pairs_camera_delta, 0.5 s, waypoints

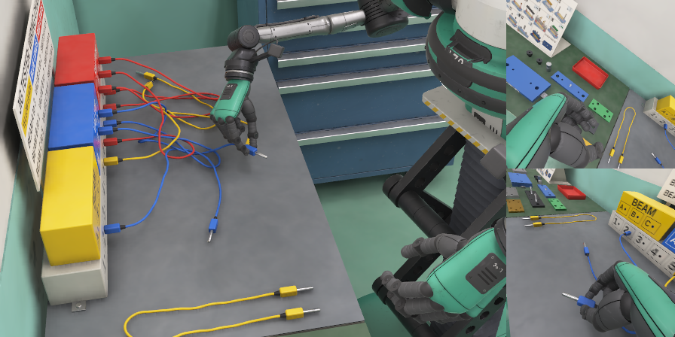R -9 -46 1455, 35 86 37, -63 51 -58, 1, tips 15 36 124, 16 59 125, 7 45 62, -10 42 56, -22 42 51. L 178 117 838, -45 3 89, 55 -78 30, 25, tips 15 -26 124, 21 -67 126, 4 -67 125, -12 -68 122, -27 -69 109. Base. Camera 939, -3 -78 -62

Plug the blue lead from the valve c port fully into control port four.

R: position x=-51 y=+7 z=-25 rotation rx=+0.8 ry=+28.6 rz=+23.4 grip=-1 thumb thumb_x=+2 thumb_y=+16 thumb_z=-6 index index_x=+3 index_y=-16 index_z=-6 middle middle_x=+0 middle_y=-1 middle_z=+1 ring ring_x=+0 ring_y=+2 ring_z=-1 little little_x=+0 little_y=+0 little_z=+0 | L: position x=+0 y=+0 z=+0 grip=+1 middle middle_x=+0 middle_y=+0 middle_z=+0 ring ring_x=+0 ring_y=+0 ring_z=+0 little little_x=+0 little_y=+0 little_z=+0 | base forward=+0 left=+0 turn_left=+0.0
